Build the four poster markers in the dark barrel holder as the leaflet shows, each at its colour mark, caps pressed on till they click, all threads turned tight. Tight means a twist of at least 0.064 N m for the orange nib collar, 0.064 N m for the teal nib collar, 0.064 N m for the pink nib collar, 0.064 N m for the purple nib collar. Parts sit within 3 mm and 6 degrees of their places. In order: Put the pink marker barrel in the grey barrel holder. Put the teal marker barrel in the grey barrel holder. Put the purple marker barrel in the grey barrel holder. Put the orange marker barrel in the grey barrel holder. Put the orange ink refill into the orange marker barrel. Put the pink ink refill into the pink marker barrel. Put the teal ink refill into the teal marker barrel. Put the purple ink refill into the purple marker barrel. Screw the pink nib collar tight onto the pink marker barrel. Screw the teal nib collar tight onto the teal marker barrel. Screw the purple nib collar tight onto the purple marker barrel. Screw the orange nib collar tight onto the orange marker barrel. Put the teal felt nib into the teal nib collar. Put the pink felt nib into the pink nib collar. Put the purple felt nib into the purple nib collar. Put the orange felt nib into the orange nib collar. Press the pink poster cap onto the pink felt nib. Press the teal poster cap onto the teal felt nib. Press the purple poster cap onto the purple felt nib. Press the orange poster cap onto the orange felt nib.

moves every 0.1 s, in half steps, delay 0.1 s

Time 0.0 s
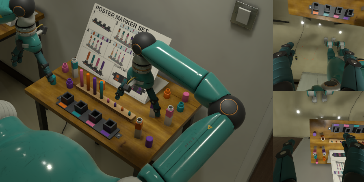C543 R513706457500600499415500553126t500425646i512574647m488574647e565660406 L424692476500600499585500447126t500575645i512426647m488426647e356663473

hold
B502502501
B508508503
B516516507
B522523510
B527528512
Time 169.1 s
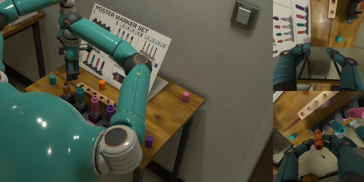C543 R446732519491599495538498408020t500481645i512518646m488518647e510685478 L439727570500600500439500421043t500531646i512471647m488471647e377682530

R494502497t500509497i500494498m500491497
hold
hold
hold
R501504501500500503500
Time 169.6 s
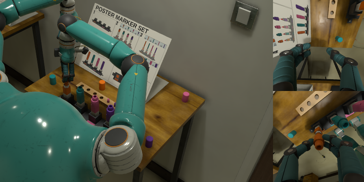C543 R443733518491599495538499408021t500481645i512518646m488518647e508686478 L439727570500600500439500421043t500531646i512471647m488471647e377682530

R503508503499500504500
R503510503
R500510503
R499512501
R499512499
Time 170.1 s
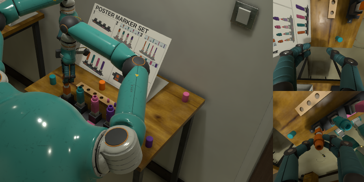C543 R444735518489599495538499408021t500481645i512518646m488518647e509688478 L439727570500600500439500421043t500531646i512471647m488471647e377682530

R501512499
R500512500
R500510500
R500510500
hold
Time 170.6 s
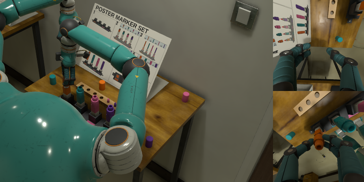C543 R444738518489599495538499408021t500481645i512518646m488518647e509690478 L439727570500600500439500421043t500531646i512471647m488471647e377682530

Ri500493498
Rt500511496i500492498m500490497
Rt500512496
hold
Ri500492497
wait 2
R500500500t500508498i500495499m500493498
Rt500502500i500499500m500498500
Rt500499500i500501500m500501500
Rt500498500i500502500m500502500
Rt500497500i500504500m500504500
Rt500495500i500506500m500507500
Rt500495499m500506499
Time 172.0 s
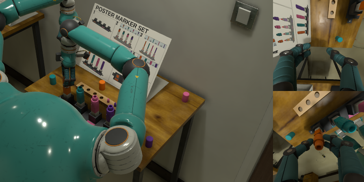C543 R444738518489599495538499408026t500478646i512520646m488520647e509690478 L439727570500600500439500421043t500531646i512471647m488471647e377682530

hold
Rt500499500
Ri500501500
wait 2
R500498500501500499500
R499500499504500493500
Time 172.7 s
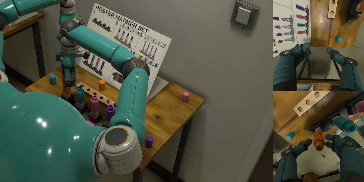C543 R444738518489599495538499408036t500473646i512525646m488526646e509690478 L439727570500600500439500421043t500531646i512471647m488471647e377682530

R499502499507500487500m500499500
R497502500508500486500
R499500499506500489500
R499500499503500494500
hold
